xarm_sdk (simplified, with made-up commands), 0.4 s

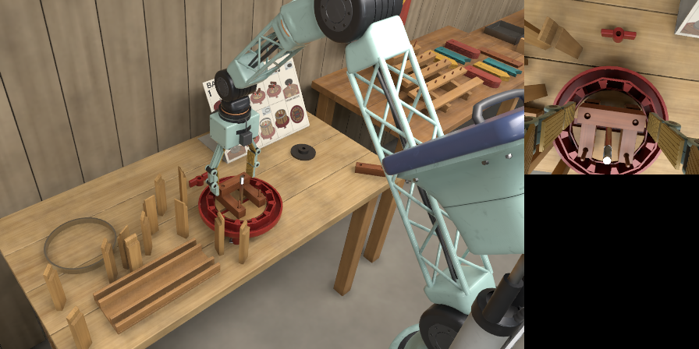R 791 -19 133, 0 0 -100, 0 -100 0, 128. Base. Camera -66 687 1096, 55 -53 -64, -66 -75 6
arm.set_servo_cartesian([790.8, -18.5, 132.8, -179.9, 0.2, -0.1])
arm.set_gripper_position(618)
base.move(0.0, 0.0, 0.0)

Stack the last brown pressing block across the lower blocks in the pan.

arm.set_servo_cartesian([785.3, -37.1, 178.0, -179.9, 0.1, -1.6])
